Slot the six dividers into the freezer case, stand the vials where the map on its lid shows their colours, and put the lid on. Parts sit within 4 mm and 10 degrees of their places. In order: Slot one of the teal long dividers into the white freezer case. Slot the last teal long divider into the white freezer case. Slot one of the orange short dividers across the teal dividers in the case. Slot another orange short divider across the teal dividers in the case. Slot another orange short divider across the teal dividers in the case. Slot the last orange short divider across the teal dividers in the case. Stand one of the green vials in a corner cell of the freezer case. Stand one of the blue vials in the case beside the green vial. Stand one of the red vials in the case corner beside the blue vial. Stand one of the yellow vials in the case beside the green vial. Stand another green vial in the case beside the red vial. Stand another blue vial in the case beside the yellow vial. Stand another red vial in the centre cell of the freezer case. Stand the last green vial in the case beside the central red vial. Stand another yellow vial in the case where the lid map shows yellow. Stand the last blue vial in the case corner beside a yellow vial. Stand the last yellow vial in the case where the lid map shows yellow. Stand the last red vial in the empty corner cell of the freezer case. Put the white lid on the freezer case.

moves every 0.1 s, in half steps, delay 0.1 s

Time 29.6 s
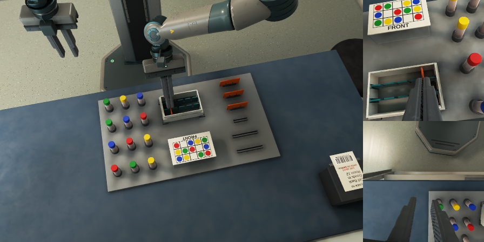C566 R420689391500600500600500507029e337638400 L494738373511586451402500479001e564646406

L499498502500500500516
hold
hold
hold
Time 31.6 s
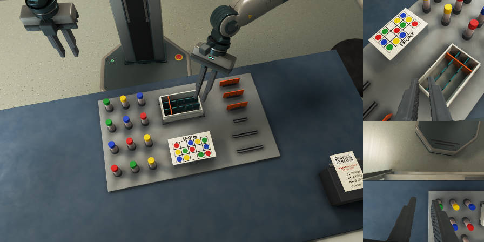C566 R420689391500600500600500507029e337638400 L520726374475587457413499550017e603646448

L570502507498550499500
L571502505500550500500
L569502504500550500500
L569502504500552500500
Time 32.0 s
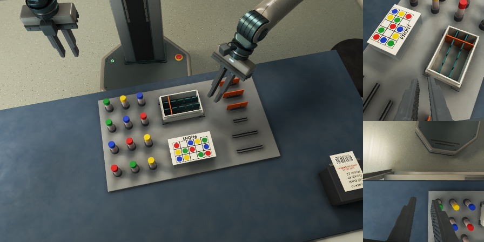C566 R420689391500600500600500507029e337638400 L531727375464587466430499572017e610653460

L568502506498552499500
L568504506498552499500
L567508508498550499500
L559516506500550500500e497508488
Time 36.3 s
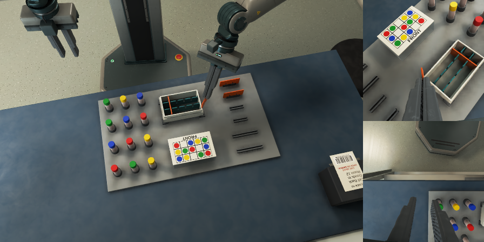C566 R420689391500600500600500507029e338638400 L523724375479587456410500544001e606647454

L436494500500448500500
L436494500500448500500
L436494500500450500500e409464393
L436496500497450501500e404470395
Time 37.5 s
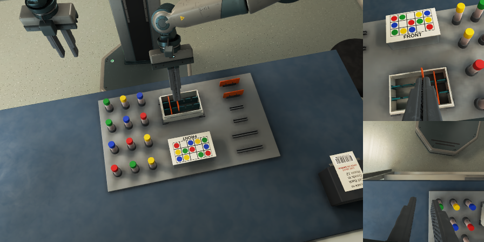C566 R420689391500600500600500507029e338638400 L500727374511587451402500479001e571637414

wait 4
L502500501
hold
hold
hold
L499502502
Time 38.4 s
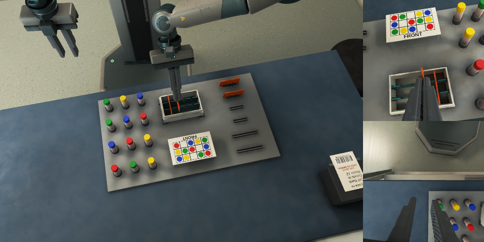C566 R420689391500600500600500507029e337638400 L500728374511587451402500479001e572638414

L499508502
L498528504
L501546503
L501554503
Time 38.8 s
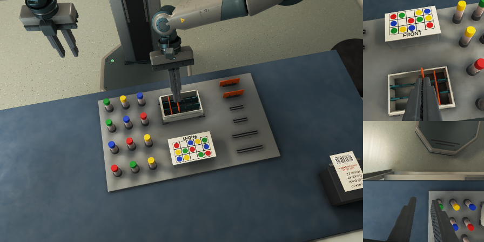C566 R420689391500600500600500507029e337638400 L500730374511587451402500479001e571639413

L501550503
L499532502
L498516504
L499504502e493500497
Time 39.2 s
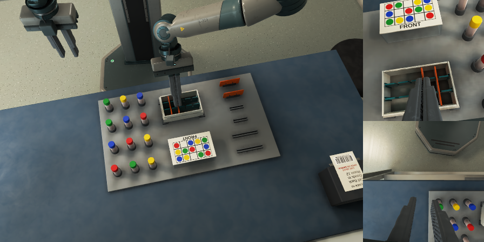C566 R420689391500600500600500507029e337638400 L500738374511587451402500479001e571646411

hold
hold
hold
hold
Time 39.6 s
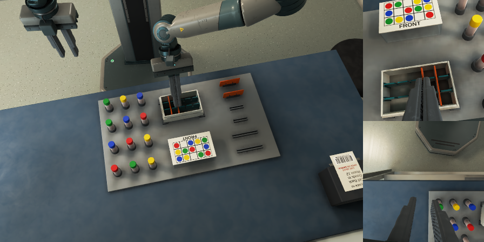C566 R420689391500600500600500507029e337638400 L500738374511587451402500479001e570645410

L501498503500500500516
hold
hold
L499498502
L499486502500504500500
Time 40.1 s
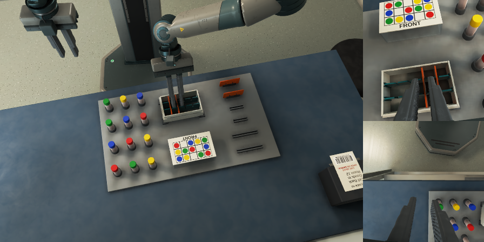C566 R420689391500600500600500507029e337638400 L500738374511587451402500479017e570645410

L501462503500510500500
L511446505500522500500
L523444508500532500500
L537456511500542500500
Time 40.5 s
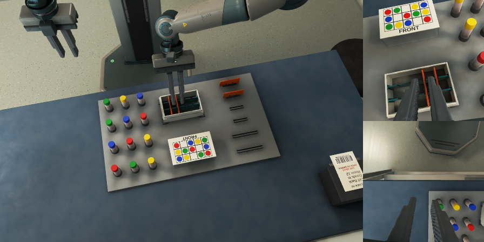C566 R420689391500600500600500507029e337638400 L501733375507587451401501486017e573642413

L547470513500546500500e598494593
L552482516499548502500e600504603
L557488516499550502500
L556494518500550500500
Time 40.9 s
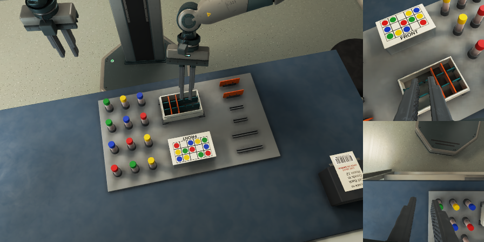C566 R420689391500600500600500507029e337638400 L508728376495587451401500511017e587640427

L556496518500550500500
L556498518500548500500e575544604
L556498518500548500500e572552605
L558498518498550499500e559556599
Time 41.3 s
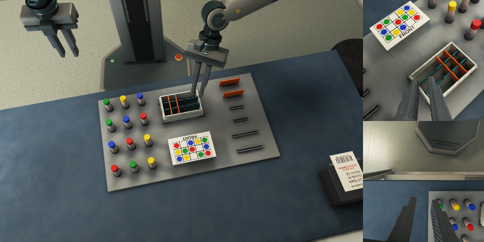C566 R420689391500600500600500507029e337638400 L517728379481587454407500537017e601644445

L558498518498550499500e549552592
L558498518498550499500e543548587
L558498518500550500500
L558498518500550500500
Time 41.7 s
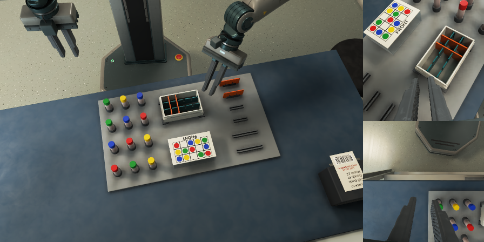C566 R420689391500600500600500507029e337638400 L527728382470587461421500561017e610653461

L556498518500550500500
L556498518498550499500
L556498518498550499500
L558500518498550499500
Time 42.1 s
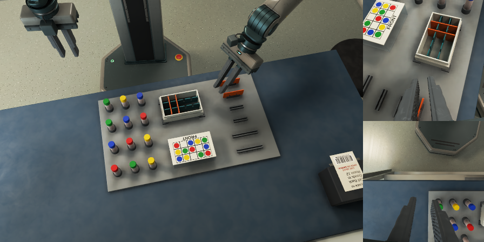C566 R420689391500600500600500507029e337638400 L536728385460587470440500580017e614658471

L555504519500550500500
L551514518500550500500
L543524516500550500500
L532532513500542500500
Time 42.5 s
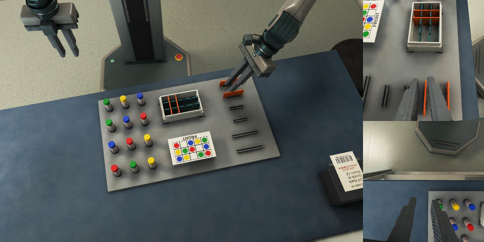C566 R420689391500600500600500507029e337638400 L545729387453587482464500593017e615661475

L518532509
L508534506
L503538504498504499500e498504490
L501536503e498502490
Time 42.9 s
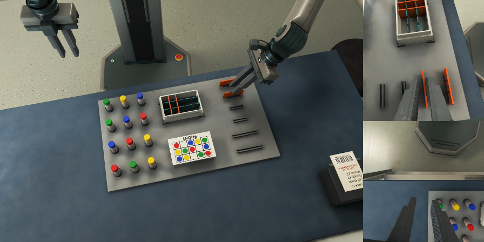C566 R420689391500600500600500507029e337638400 L549735388451586490478499598017e615662473

hold
hold
hold
hold
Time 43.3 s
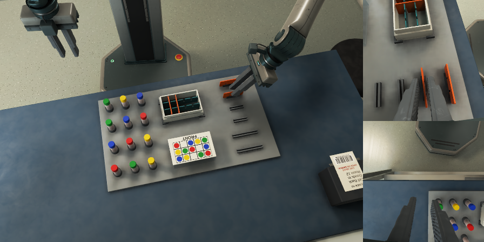C566 R420689391500600500600500507029e337638400 L549739388451587489479500598017e615663472

L496498503
L496498503500500500483
hold
hold
hold
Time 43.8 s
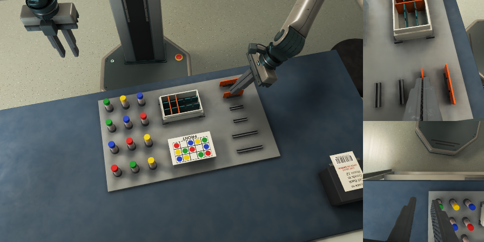C566 R420689391500600500600500507029e337638400 L549739389451587489479500598001e615663472

L497492501
L496464500500498500500
L494436499500494500500
L486426498500482500500
L476434495500468500500
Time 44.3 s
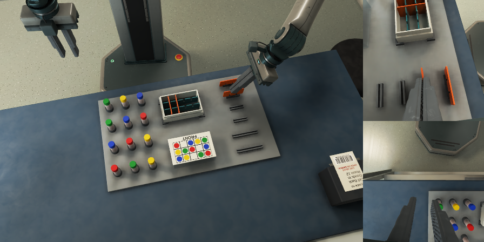C566 R420689391500600500600500507029e337638400 L548735388451586489478500597001e615662473

L466450493500456500500
L459462489500452500500
L453470487500450500500e496482494
L449478487500450500500
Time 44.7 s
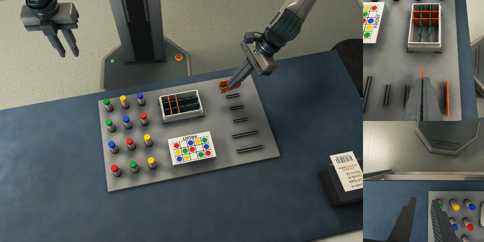C566 R420689391500600500600500507029e337638400 L544726387455587479458500591001e615661476

L447484486500450500500
L446488488499448502500
L446490488499448502500
L446492488499448502500
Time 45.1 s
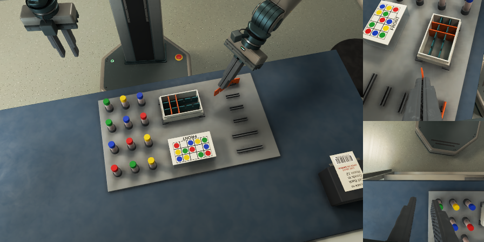C566 R420689391500600500600500507029e338639400 L536724384462587468435500576001e614657473

L444492487499450502500
L445492485499450502500
L445492485499450502500e461458415
L447492486500448500500
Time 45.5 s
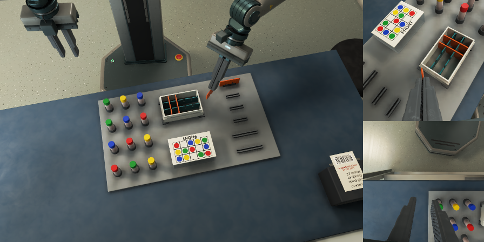C566 R420689391500600500600500507029e338639400 L528723382473587458416500555001e611653464

L446492488500448500500
L446492488500448500500
L446492488499448502500
L446494488499448502500
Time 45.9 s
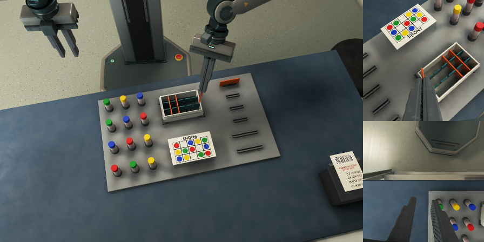C566 R420689391500600500600500507029e338638400 L520722380486587452404500529001e604646449

L446498488498450499500
L448502489498450499500e402468389
L454514489500450500500
L462524491500450500500
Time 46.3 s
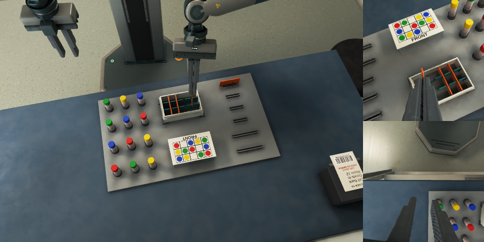C566 R420689391500600500600500507029e338638400 L511722377500587450400500502001e591641431

L475530497500464500500
L487528500
L496518500
hold
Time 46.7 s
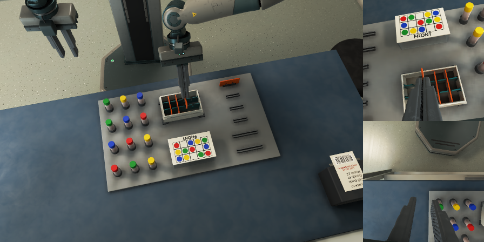C566 R420689391500600500600500507029e338638400 L507726376511587451402501480001e579640419

hold
hold
hold
L499502502
L499510502
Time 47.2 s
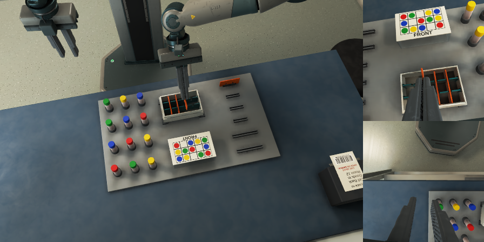C566 R420689391500600500600500507029e337638400 L506728376511587451402501479001e579641418

L499530502
L499548502
L501554503e494538484
L501550503e495534487
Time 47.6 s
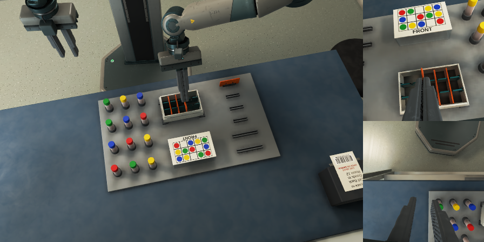C566 R420689391500600500600500507029e337638400 L506733376511587451402501479001e578644417

L498532504
L498516504
hold
hold
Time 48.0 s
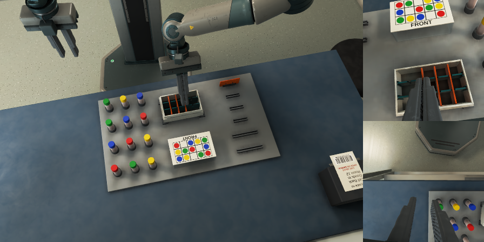C566 R420689391500600500600500507029e337638400 L506738376511586451402501479001e578648415

L501502503500500500516
hold
hold
hold
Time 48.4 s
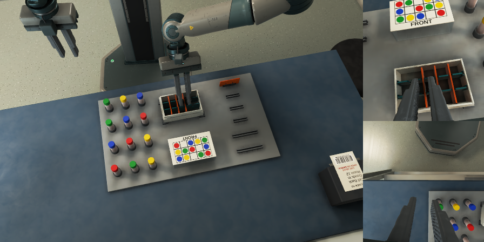C566 R420689391500600500600500507029e337638400 L506738376511586451402501479017e578649415

R501500503500502500500 L499492502
R505506498503514495500 L499476502500510500500
R512514494505528489500 L501456503500520500500
R515522492510540485500 L509448509500532500500
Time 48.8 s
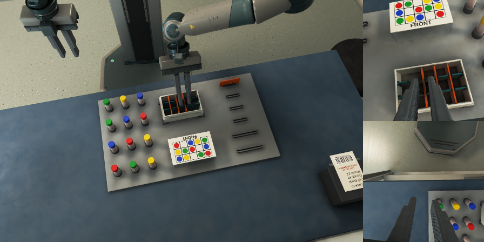C566 R420689391501600501600499503029e337639400 L506737376510586451402501481017e578648416

R518524491510546483500 L518448513500540500500
R520526492511546481500 L530460521500546500500e582484590
R520526490509546480500 L539472525500548500500e587494601
R520526490509546480500 L546482529500548500500
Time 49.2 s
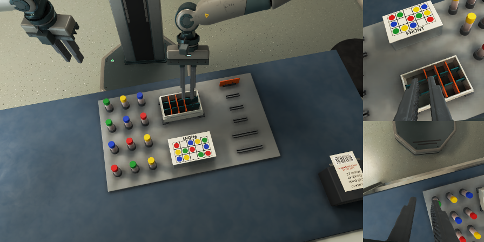C566 R423693389511599505597490479029e334643400 L510729378499587450400501503017e587644426

R519526489511548481500 L547490531500548500500
R519524489511548481500e472524513 L547494531500548500500
R519524489511546481500 L545496530500548500500
R517524488509546480500 L547498531500548500500
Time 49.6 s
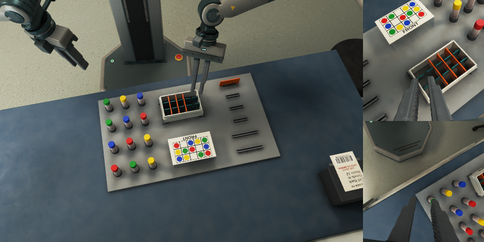C566 R427698387523597507587482453029e330648402 L517728382486587452404501529017e601646444

R518524486509546480500 L546498533500548500500e556548606
R518524486509546480500 L546500533500550500500
R518524486511546481500 L547498531500550500500
R518524486511546481500 L547498531500550500500
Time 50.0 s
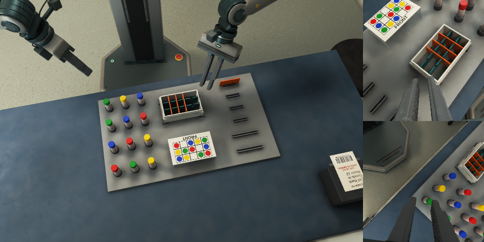C566 R430702385535594505570477432029e326652404 L525728387473587458416500554017e610653461

R517524488511548481500 L547498531500548500500
R515524487509548480500 L547498531500548500500
R515524487509548480500 L547498531500550500500
R516526485509546480500 L549498532500550500500
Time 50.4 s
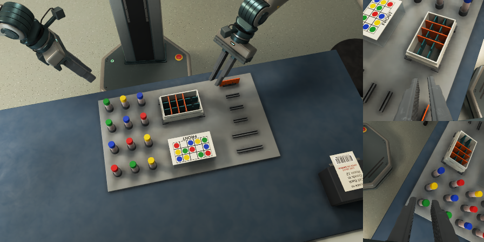C566 R432706382545589500547476415029e322656406 L533728392463587467433500574017e615659475

R516526485511546481500 L549500532500550500500
R516526485511546481500e482520514 L546504533498550499500
R515524487511546481500e482518514 L545508532498550499500
R515524487509546480500e482522514 L539518530500548500500
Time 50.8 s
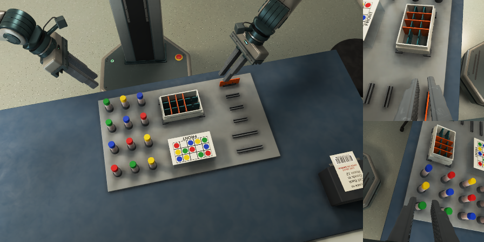C566 R435711380553585492521478405029e319661408 L540728397455587478455500590017e616663483

R515524487509546480500 L533528524500546500500e499498493
R513526486509546480500 L521532517500534500500
R510526487511546481500 L511532510
R510526489511548481500 L502536505
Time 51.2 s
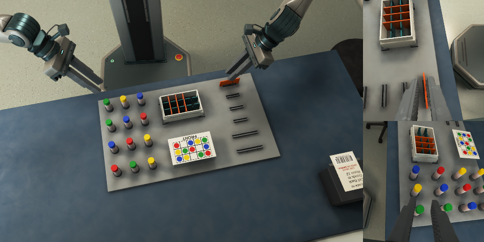C566 R438715377558579483494483402029e316664410 L546733400451586489477500597017e617664484

R509526491510544483500 L501538503
R507518494507532486500 L499530502
hold
R500502500502508496500
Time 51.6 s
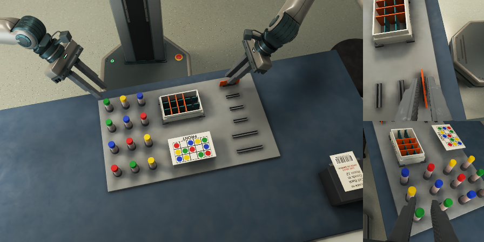C566 R439719376560575474472490405029e316669411 L546738401451586490479500598017e617665483

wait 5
R499498502
hold
hold
L497498501500500500483
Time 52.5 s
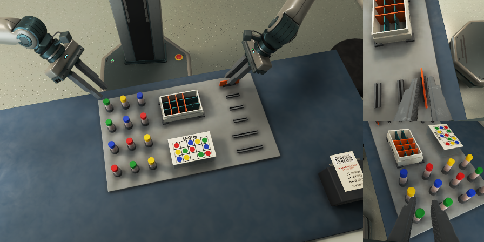C566 R439719376560575473469490405029e316670411 L546739401451587490479500598017e616665483

hold
hold
hold
R500504500502508496500 L497482501500498500500
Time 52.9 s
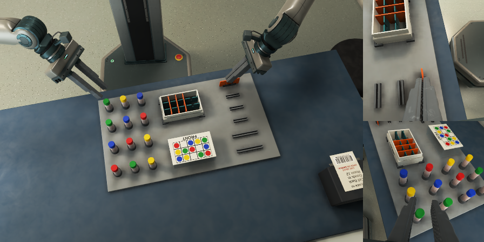C566 R439719375560575473469490405029e316670411 L546739401451587490479500598001e616665482

R502514496504522491500 L497456501500494500500
R503522495507534486500 L494436499500484500500
R503528495509542482500 L489434495500470500500
R502528496508538484500 L481444489500460500500
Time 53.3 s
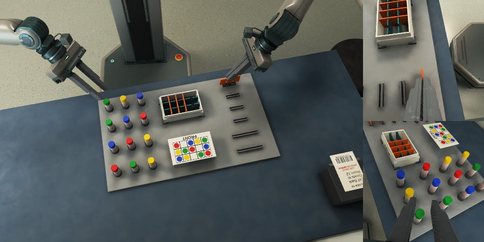C566 R440721375560574469461493408029e316672411 L546734400451586488476500597001e617665484

R501528498505526489500 L475454484500454500500
R500522500 L468464478500450500500
R499514502 L461470475500450500500
L457478473500450500500
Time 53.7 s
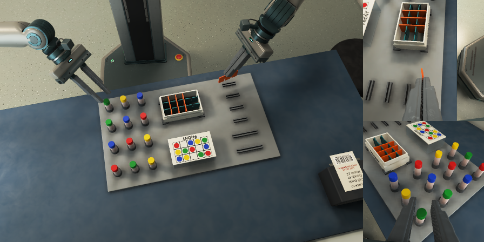C566 R440725374559571462446500416029e316679411 L542726398456587477454500589001e617664486

L457484473500450500500
L456488471499450502500
L456490472499450502500
L456492472499450502500
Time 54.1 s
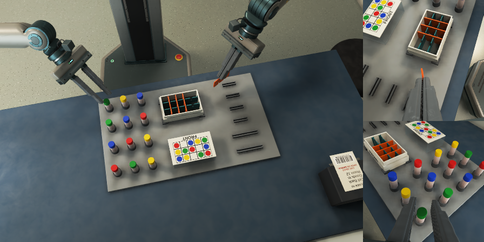C566 R440726374559571461445500416029e316680411 L536724393464587466431500573001e616661480

L456492472500450500500
L456492472500450500500
L456492472498450499500
L456492472497448501500
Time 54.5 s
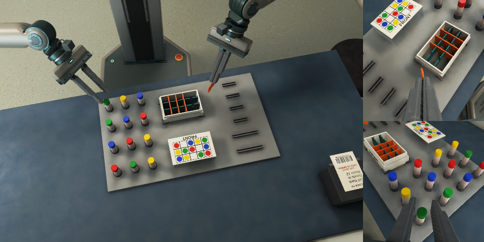C566 R440726374559571461445500416029e316680411 L529723388475587458414500551001e613656469

L456490472497448501500e448456391
L456492472499448502500e440456388
L456492472499450502500e431452388
L456496472499450502500e425462387
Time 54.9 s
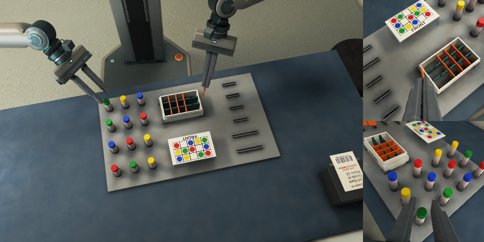C566 R440726374559571461445500416029e316680411 L523722384488587452403500525001e606649452

L456498472499450502500
L461508475500450500500
L466518479500450500500
L476528486498458499500
